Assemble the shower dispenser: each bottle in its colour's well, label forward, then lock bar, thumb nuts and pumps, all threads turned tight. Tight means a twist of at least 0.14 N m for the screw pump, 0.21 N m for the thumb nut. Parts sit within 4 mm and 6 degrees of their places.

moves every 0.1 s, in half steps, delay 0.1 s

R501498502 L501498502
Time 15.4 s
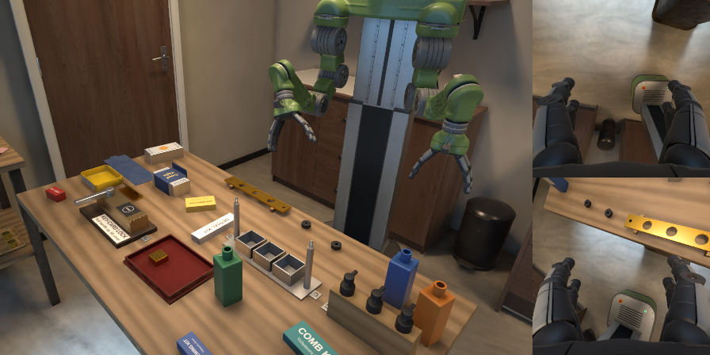C528 R526629551515580442412537528126t518426647i518574647m482574647r482426647e555621640 L629630492500600500417500556126t518574647i518426647m482426647r482574647e641595563

R499496503 L499494503
R499486503e499486498 L499486503e499488498
R501472502e500472500 L499472503e499474498
R501458502e499462498 L501458502e500460500
R501450504e498456497 L502448503e499454498
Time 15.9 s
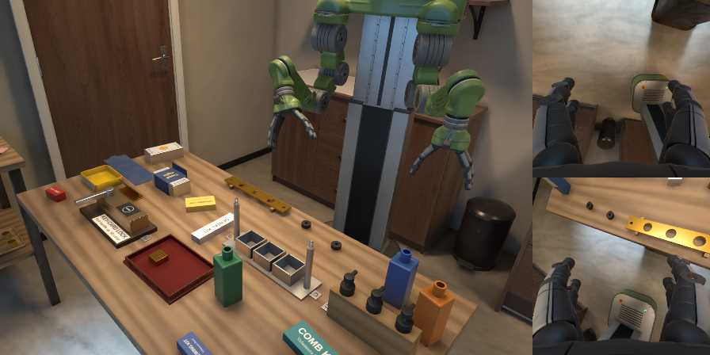C528 R526623551515580442412537528126t518426647i518574647m482574647r482426647e555615640 L629624492500600500417500556126t518574647i518426647m482426647r482574647e641589563

R499446503e498452497 L499446503e499454498
R501450502e499452498 L499450503e499456498
R501456502e500456500 L501456502e499458498
R499456503e499456498 L501456502e499458498
R499456503e499456498 L499456503e499458498
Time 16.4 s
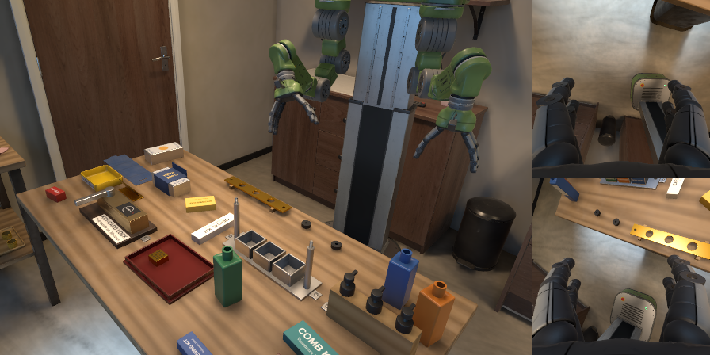C528 R526612551515580442412537528126t518426647i518574647m482574647r482426647e555605639 L629612492500600500417500556126t518574647i518426647m482426647r482574647e641579563

R499454503e499456498 L499454503e499458498
R501456502e500456500 L502454503e499458498
R501454502e500456500 L502454503e499458498
R501456502e500456500 L499454503e499458498
R499458503e500458500 L499458503e499458498
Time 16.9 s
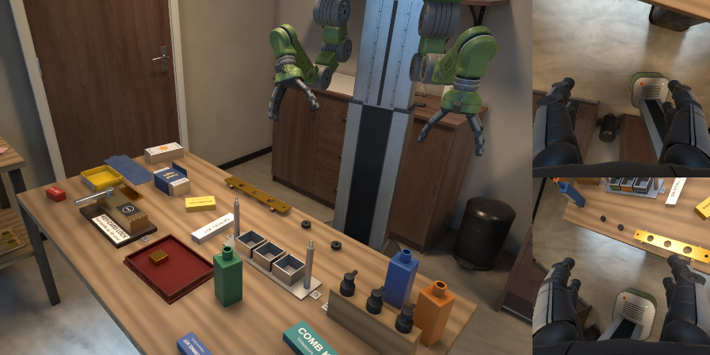C528 R526599551515580442412537528126t518426647i518574647m482574647r482426647e555593639 L629600492500600500417500556126t518574647i518426647m482426647r482574647e641567563

R499466503e501462502 L499466503e500466500
R499478503e501474502 L501478502e500478500
hold
R502498503
L499498503
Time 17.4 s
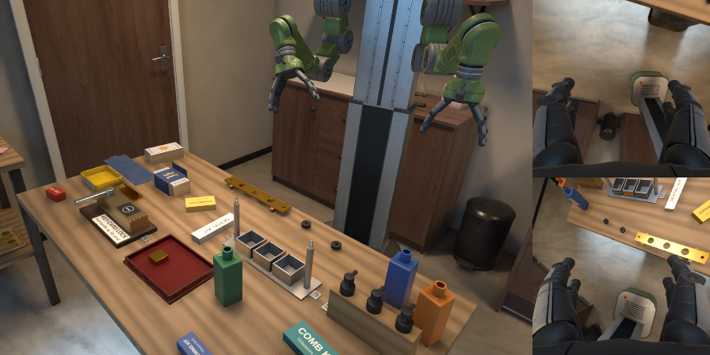C528 R526594551515580442412537528126t518426647i518574647m482574647r482426647e555585640 L629594492500600500417500556126t518574647i518426647m482426647r482574647e641559563

hold
hold
R499498503 B501501500
B506503498
B514507495
B523512491
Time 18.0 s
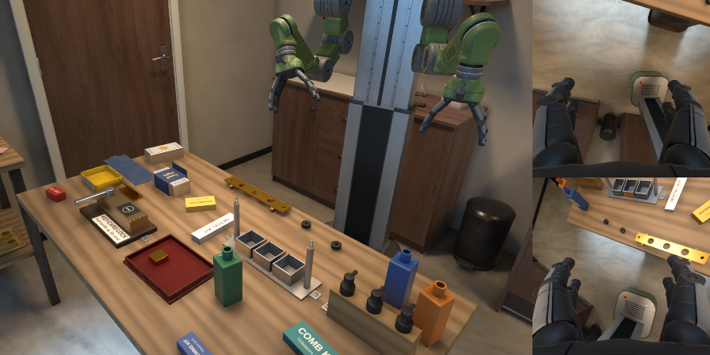C528 R525593551515580442412537529126t518426647i518574647m482574647r482426647e555585639 L628593491500600500417500556126t518574647i518426647m482426647r482574647e641559562

B531516488
B538520485
B544523483
B549526481
B552527480
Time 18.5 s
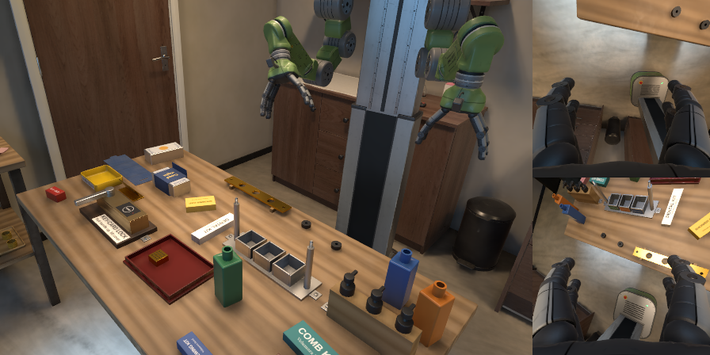C528 R517593531511580441414537534126t518426647i518574647m482574647r482426647e552585617 L616594465500600500421500561126t518574647i518426647m482426647r482574647e633559535

B554528479
B555528479
B554528480
B552527480
B548525482
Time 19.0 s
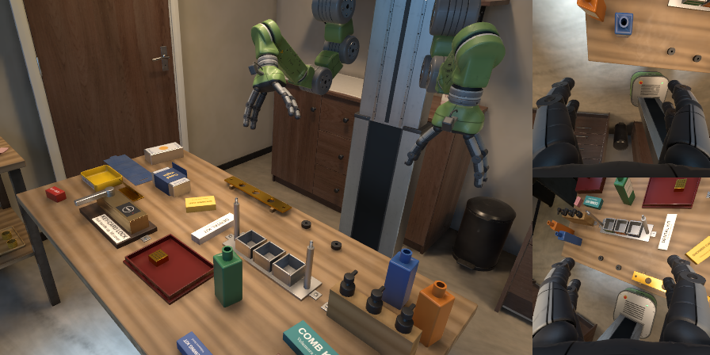C528 R505593508507580441416537540126t518426647i518574647m482574647r482426647e547585594 L599594436500600500425500566126t518574647i518426647m482426647r482574647e623559508

B543522484
B536519486
B529515488
B521511492
B512507495
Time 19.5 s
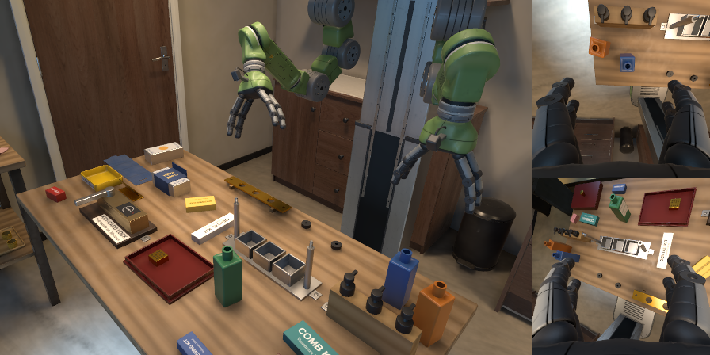C528 R495594491504580441419537545126t518426647i518574647m482574647r482426647e541585573 L585594413500600500429500570126t518574647i518426647m482426647r482574647e611559481

hold
hold
hold
hold
hold
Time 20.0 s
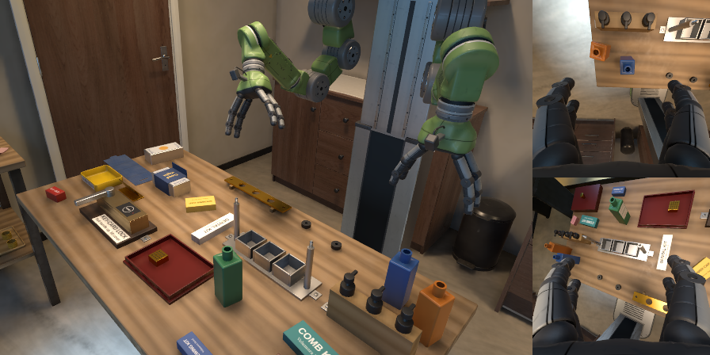C528 R495593491503580440419537545126t518426647i518574647m482574647r482426647e541585572 L585593413500600500429500571126t518574647i518426647m482426647r482574647e610559480

hold
hold
hold
hold
hold
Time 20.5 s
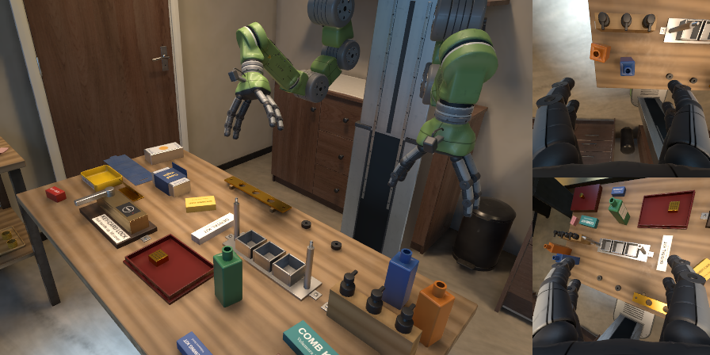C528 R494593490504580440419537545126t518426647i518574647m482574647r482426647e540585571 L584594412500600500429500571126t518574647i518426647m482426647r482574647e610559480

R484504507504502504500 L493504484499502501500t500496500i500504500m500504500r500496500
R465512507507502510500 L483512458497502503500t500490500i500510500m500510500r500490500
R442520510513504515500 L473520428497504506500t500488500i500512500m500512500r500488500
R425526513517506520500e486500489 L464526408494504509500t500490500i500511500m500511500r500489500e478506428
R412532518521508524500 L458530394492506509500t500493500i500510500m500510500r500490500
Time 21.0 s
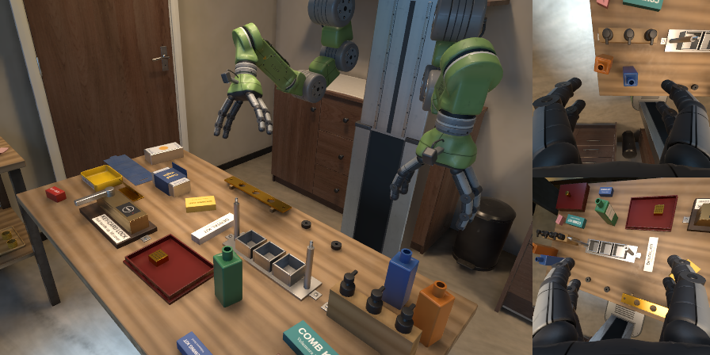C528 R485597493495584446417527549126t518426647i518574647m482574647r482426647e538585570 L579597401497600499431499572110t518563647i518437647m482437647r482563647e607561472

R405534522521510527500 L453530397490506510500t500495500i500504500m500504500r500496500
R403534525521510530500 L430532431487506513500i500499500m500499500r500501500
R403534525521510530500 L406534475487508513500t500496502i500515501m500515501r500485501
R408530525519508527500 L393534521489508511500t500503500i500502500m500502500r500498500
R417528522516506521500 L390530552489506511500t500499500
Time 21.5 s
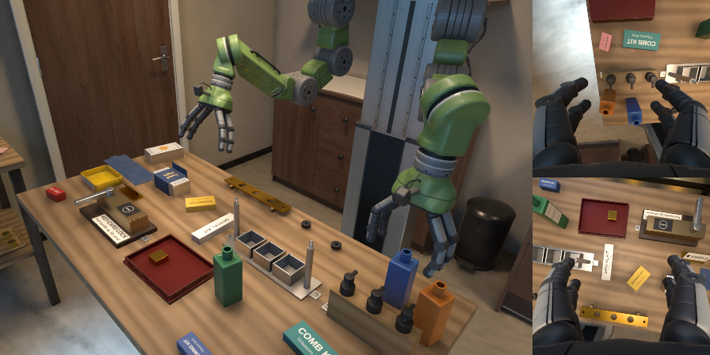C528 R458607498471589465419496558126t518426647i518574647m482574647r482426647e530586564 L560607383488599493436497576091t518555648i518449648m482449648r482551648e599562456

R435522517509504514500e472516483 L393532569489506511500t500499499e482522527
R456516513504502507500 L396532571490506510500t500498499
R479506507501502504500 L397532573490506510500
R494500503 L399530569492506511500
L396532560493506510500
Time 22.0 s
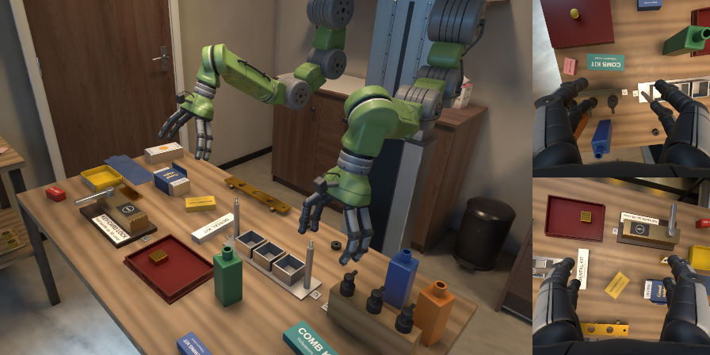C528 R445611501463588472421486560126t518426647i518574647m482574647r482426647e524588561 L530616401478596485440499580094t518555647i518445647m482445647r482555647e591570469

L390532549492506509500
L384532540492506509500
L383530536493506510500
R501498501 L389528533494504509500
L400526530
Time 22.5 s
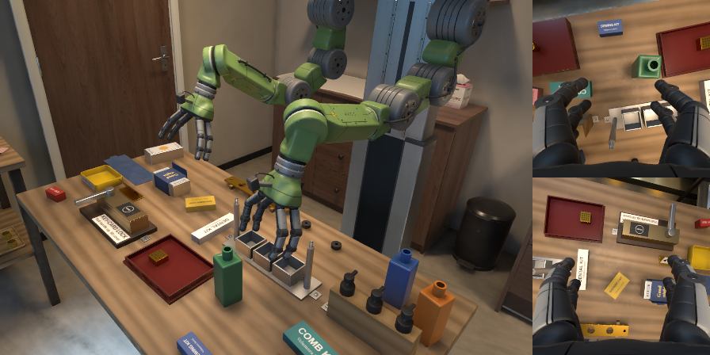C528 R445611501462588472421486560126t518426647i518574647m482574647r482426647e525588561 L499625412471594481444500583094t518555647i518445647m482445647r482555647e579571474

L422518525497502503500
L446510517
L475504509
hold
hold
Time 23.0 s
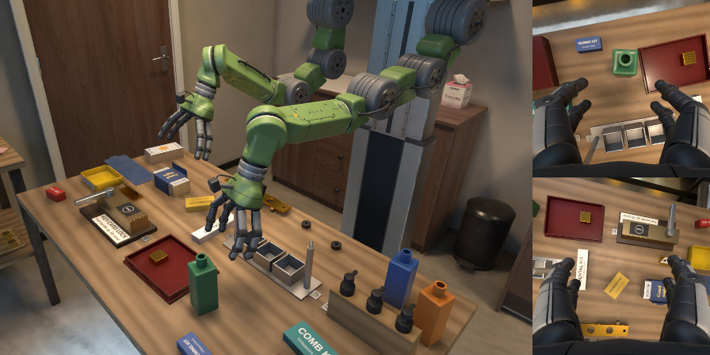C528 R445611501463588472421486560126t518426647i518574647m482574647r482426647e525588561 L483629417469593479445501584094t518555647i518445647m482445647r482555647e566565474

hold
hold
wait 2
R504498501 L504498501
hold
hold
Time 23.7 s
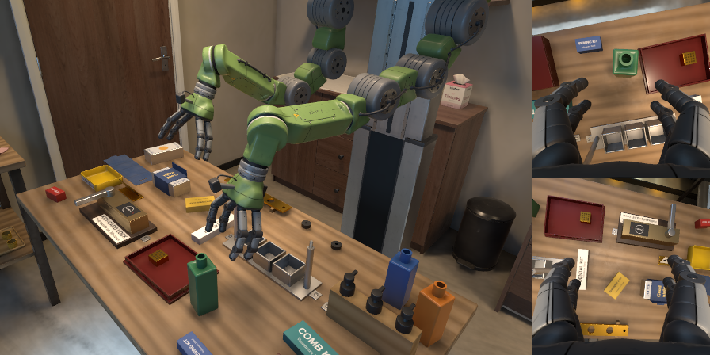C528 R445611501463588472421486560126t518426647i518574647m482574647r482426647e525588561 L483629417469593479445500584094t518555647i518445647m482445647r482555647e566565474

hold
B503500500
B512500499
B523499498
B527499498
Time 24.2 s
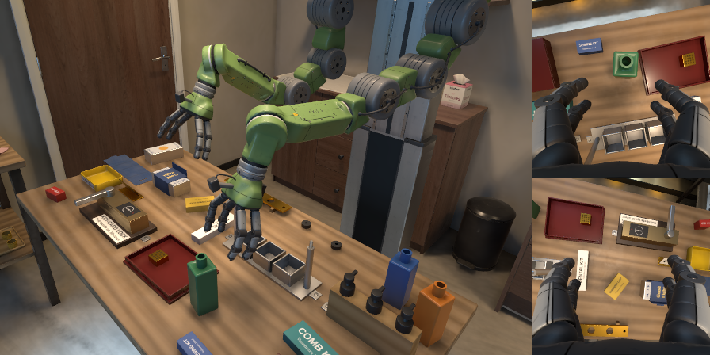C528 R444610500462588471421486560126t518426647i518574647m482574647r482426647e523588560 L482628416469593479446500584094t518555647i518445647m482445647r482555647e565565472

L494506494 B523500499
B512500499
hold
hold
hold
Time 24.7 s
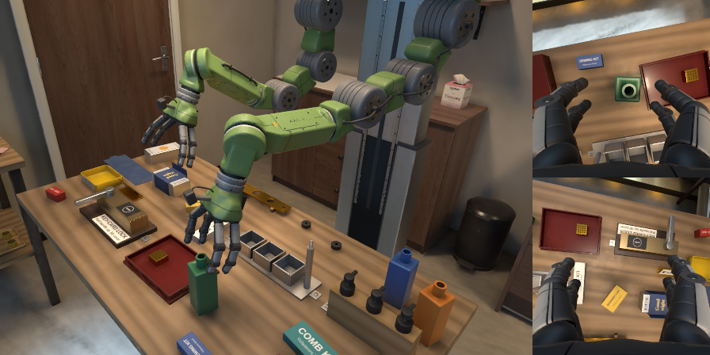C528 R436612493463589472421486560126t518426647i518574647m482574647r482426647e517588554 L473630409469593480446500584094t518555647i518445647m482445647r482555647e558565467

hold
hold
hold
hold
hold
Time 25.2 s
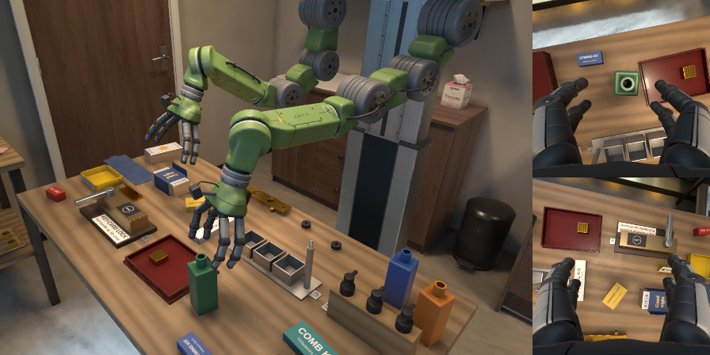C528 R436612494463588472421486560126t518426647i518574647m482574647r482426647e517588554 L474630410469593480446500584094t518555647i518445647m482445647r482555647e558565466

hold
R509494506 L503492508496502507500
L492494506492502514500
L485498504489502517500
L483500503490502516500
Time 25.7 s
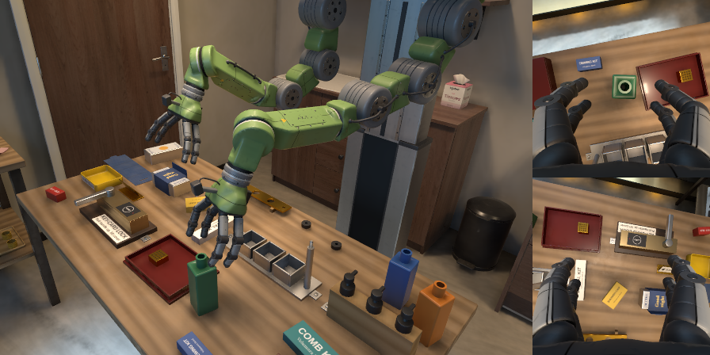C528 R437611495462588472421486560126t518426647i518574647m482574647r482426647e517588554 L473628411463590476447500585094t518555647i518445647m482445647r482555647e560568468

hold
L500498500499500504500
hold
hold
hold
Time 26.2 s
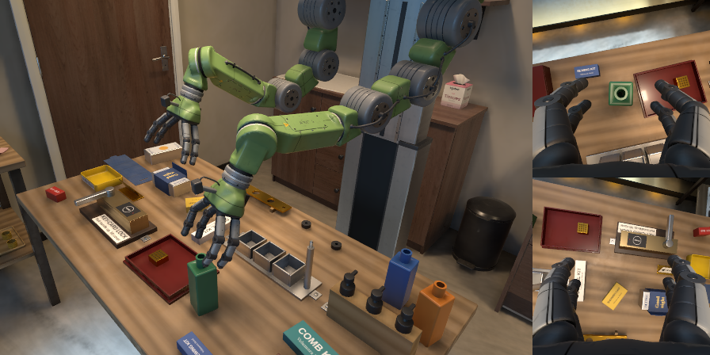C528 R437611494462588472421486560126t518426647i518574647m482574647r482426647e517588554 L470629411457587474447500585094t518555647i518445647m482445647r482555647e562572470

hold
L500520500t500493500i500504500m500504500r500496500
L499542499t500488500i500510500m500510500r500490500
L499556499t500488500i500511500m500511500r500489500
L500562500i500511500m500511500r500489500
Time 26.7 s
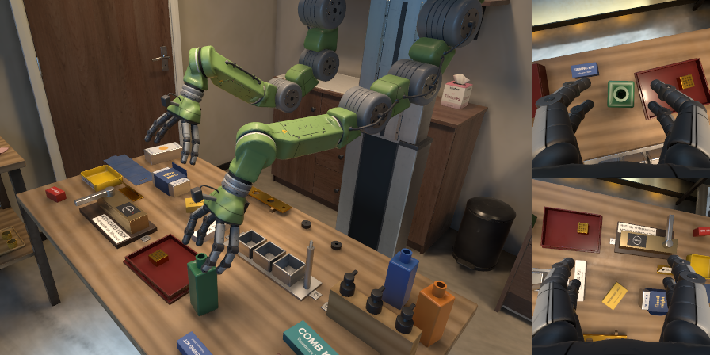C528 R437611494462588472421486560126t518426647i518574647m482574647r482426647e517588554 L470635410457587474447500585079t518546647i518451647m482451647r482549647e561572470

L503560500i500511500m500511500r500489500
L503546500497502500500t500497500i500512500m500512500r500488500
L503524500t500495500i500512500m500512500r500488500
Lt500491500i500505500m500505500r500495500
Lt500488500i500506500m500506500r500494500
